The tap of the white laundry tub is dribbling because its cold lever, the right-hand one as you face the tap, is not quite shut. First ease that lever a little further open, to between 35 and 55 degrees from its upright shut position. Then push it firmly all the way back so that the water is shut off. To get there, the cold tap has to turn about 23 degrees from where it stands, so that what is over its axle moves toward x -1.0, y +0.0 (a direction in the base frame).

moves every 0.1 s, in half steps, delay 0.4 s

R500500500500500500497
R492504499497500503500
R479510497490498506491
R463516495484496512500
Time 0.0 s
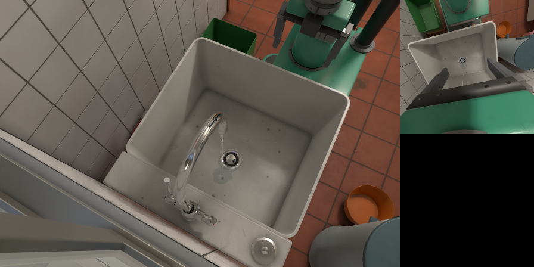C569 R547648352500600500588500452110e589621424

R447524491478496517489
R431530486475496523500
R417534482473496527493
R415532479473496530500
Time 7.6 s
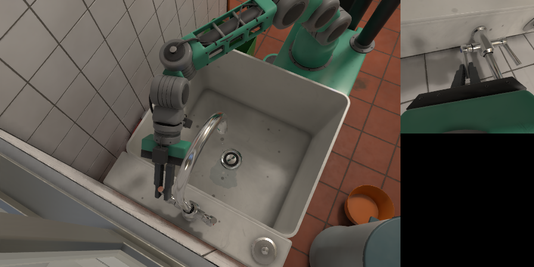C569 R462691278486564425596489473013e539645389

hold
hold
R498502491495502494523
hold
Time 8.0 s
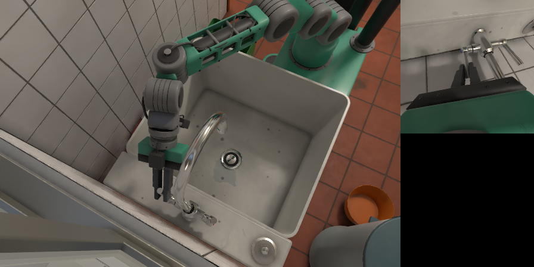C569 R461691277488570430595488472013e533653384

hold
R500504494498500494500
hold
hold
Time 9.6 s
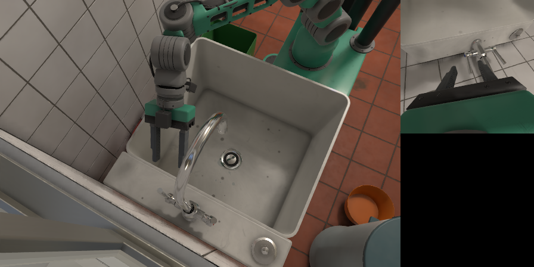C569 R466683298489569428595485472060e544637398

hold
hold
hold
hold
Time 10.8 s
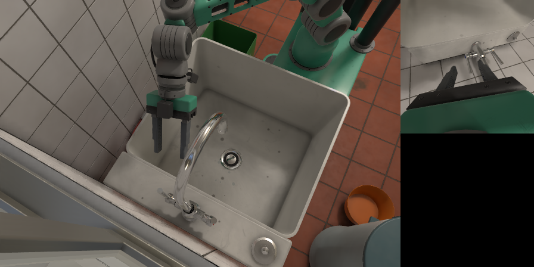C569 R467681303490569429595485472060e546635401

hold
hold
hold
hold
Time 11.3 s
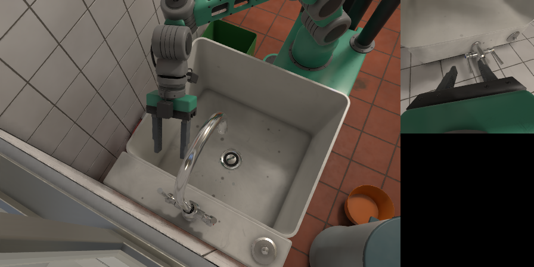C569 R467681303490569429595485472060e546635401

done
